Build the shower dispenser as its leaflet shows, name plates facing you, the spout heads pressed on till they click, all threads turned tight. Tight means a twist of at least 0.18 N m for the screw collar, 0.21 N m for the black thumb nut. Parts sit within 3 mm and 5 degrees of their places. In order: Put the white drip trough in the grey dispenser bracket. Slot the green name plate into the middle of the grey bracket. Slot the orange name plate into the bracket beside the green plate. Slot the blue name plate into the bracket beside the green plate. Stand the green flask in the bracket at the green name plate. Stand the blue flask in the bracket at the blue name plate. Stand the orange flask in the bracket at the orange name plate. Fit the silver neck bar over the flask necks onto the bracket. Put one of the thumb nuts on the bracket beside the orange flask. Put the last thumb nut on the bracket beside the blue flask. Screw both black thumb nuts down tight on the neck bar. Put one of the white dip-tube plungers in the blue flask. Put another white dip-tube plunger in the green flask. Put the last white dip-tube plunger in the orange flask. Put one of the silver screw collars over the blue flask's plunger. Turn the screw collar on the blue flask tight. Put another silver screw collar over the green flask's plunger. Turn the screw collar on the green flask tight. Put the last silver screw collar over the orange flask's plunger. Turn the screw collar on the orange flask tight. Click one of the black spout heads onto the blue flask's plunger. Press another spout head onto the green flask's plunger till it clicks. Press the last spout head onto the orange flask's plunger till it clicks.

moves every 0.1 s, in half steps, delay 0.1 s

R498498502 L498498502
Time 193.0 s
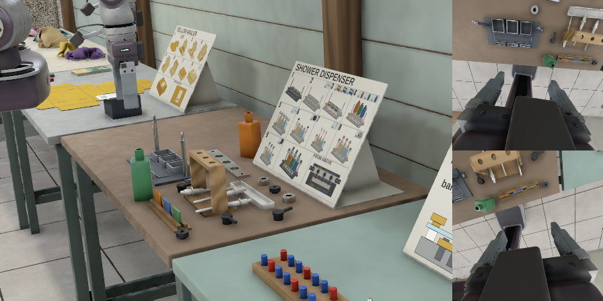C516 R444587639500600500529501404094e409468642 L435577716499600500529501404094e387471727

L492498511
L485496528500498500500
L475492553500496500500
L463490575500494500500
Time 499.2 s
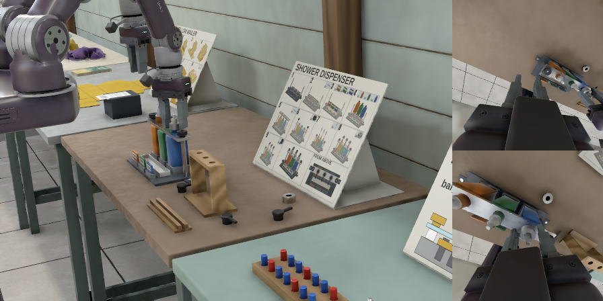C516 R457626731499600500592501460041e437508700 L431596790500600500565500424028e397485762

hold
R499498496502500501460
R499498496502500501460
R499498498500500500469
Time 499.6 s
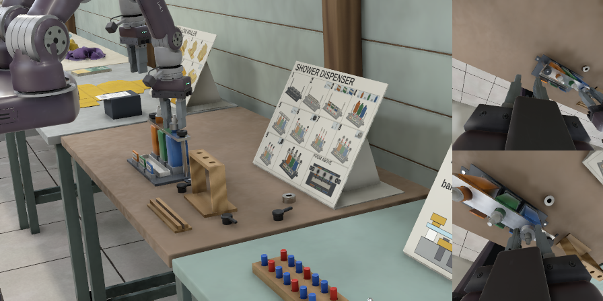C516 R457625731499600500592501462031e438508700 L431596791500600500565500424028e397485762

hold
R499498498500508500500
R499498498500546500500
R499500498500586500500
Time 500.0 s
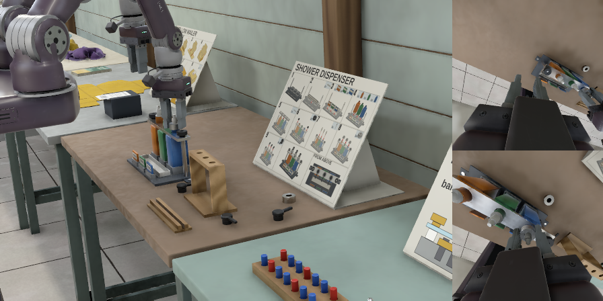C516 R457625731499600500586501449031e437508700 L431596790500600500565500424028e397485762

R499500498500606500500
R499500498500608500500
R499500498500608500500
R499500498500608500500
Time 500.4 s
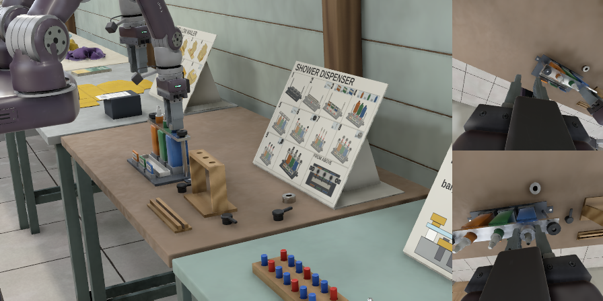C516 R457625731499600500524500403031e437508700 L431596790500600500565500424028e397485762

R499500498500608500500
R499500498500610500500
R499498498499610502500
R499498498499602502500
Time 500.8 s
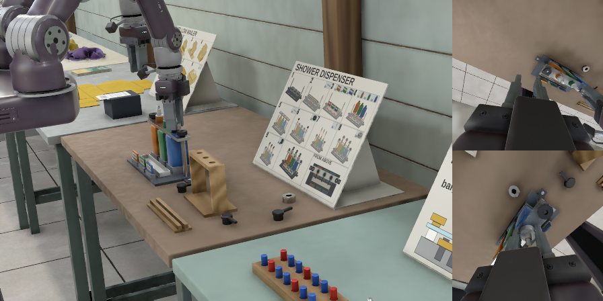C516 R457626731499600500447500415031e437508700 L431596790500600500565500424028e397485762

R499498498500564500500
R499498498500524500500
R499498498500506500500
hold
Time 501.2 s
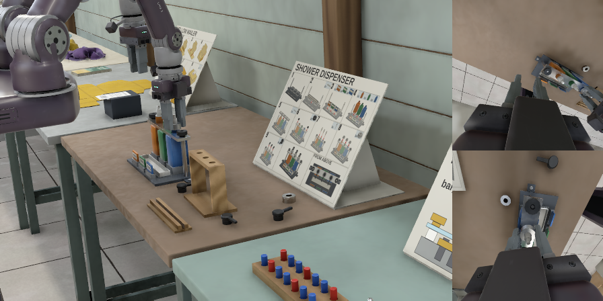C516 R457626731499600500425499434031e437508700 L431596791500600500565500424028e397485762

hold
R499498496500534500500
R499498496500568500500
R499498498500582500500
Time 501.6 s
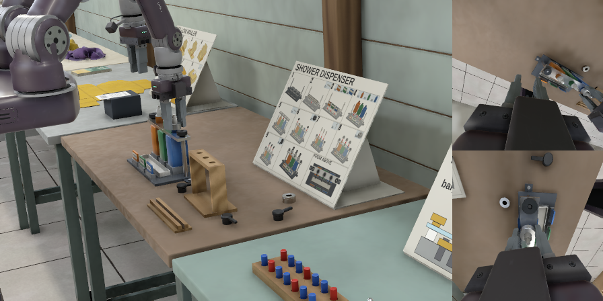C516 R457626731499600500411499454031e437508700 L431596791500600500565500424028e397485762

R499498498500574500511
R499498498500550500500
hold
hold
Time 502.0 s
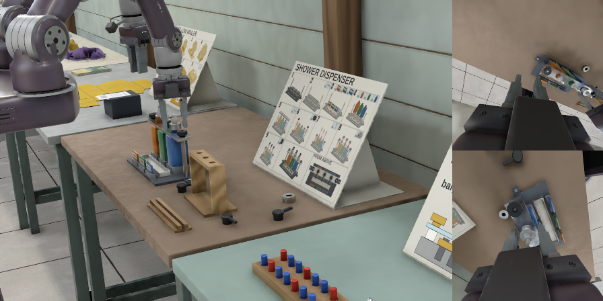C516 R457626731499600500401499488042e437508700 L431596790500600500565500424028e397485762

hold
hold
R499498498500476500500
R499496498500456500500
R499478498500466500500
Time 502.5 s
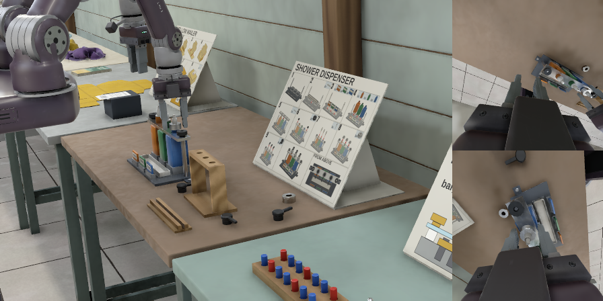C516 R457625731499600500404499472042e437508700 L431596790500600500565500424028e397485762

R504460495500486500500
R519458476500494500500
R539468455500492500506
R557492437500488500500
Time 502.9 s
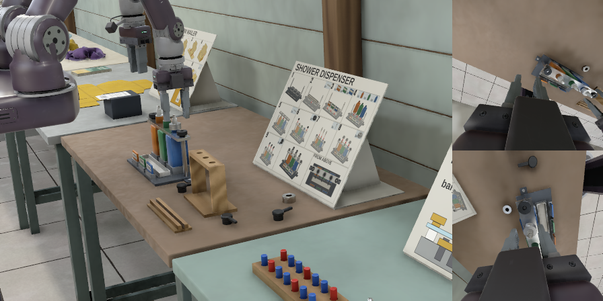C516 R460618728499600500406499465045e437504697 L430596791500600500565500424028e397485762

R570514426500484500500
R576526421500482500500
R576526419498482499500
R574526419498482499500
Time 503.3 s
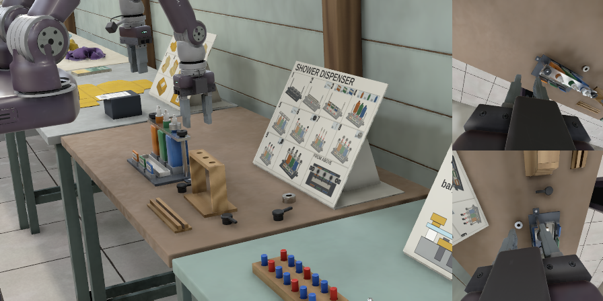C516 R475621713499600501411499454048e446505688 L431596790500600500565500424028e397485762

R574526419499482498500
R576528419501480498500
R576528419501480498500
R576526419499482498500
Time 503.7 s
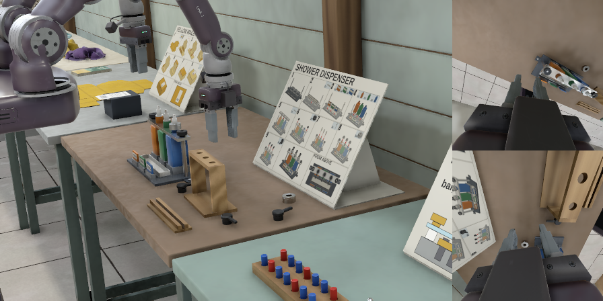C516 R492627697498600501419499442048e458510679 L431596790500600500565500424028e397485762

R578526420499482498500
R576526419499482498500
R576526419499482498500
R576526419499482498500
